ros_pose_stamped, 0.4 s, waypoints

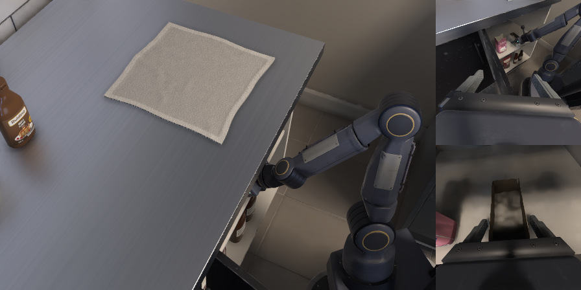R 353 -488 530, 54 -55 -64, -72 -70 0, 94. L 366 124 875, 8 -82 -56, -100 -7 -4, 110. Camera 668 280 1732, -21 -59 -78, -94 33 1
right_pose: {position: {x: 0.3534, y: -0.4883, z: 0.5303}, orientation: {x: 0.834, y: -0.351, z: 0.392, w: 0.167}}
right_gripper: {position: 0.0941}
left_pose: {position: {x: 0.3657, y: 0.1236, z: 0.8753}, orientation: {x: 0.639, y: -0.610, z: 0.356, w: 0.304}}
left_gripper: {position: 0.1100}

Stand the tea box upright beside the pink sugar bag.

right_pose: {position: {x: 0.3161, y: -0.4495, z: 0.5525}, orientation: {x: 0.834, y: -0.351, z: 0.392, w: 0.167}}
left_pose: {position: {x: 0.3656, y: 0.1236, z: 0.8752}, orientation: {x: 0.639, y: -0.610, z: 0.356, w: 0.304}}
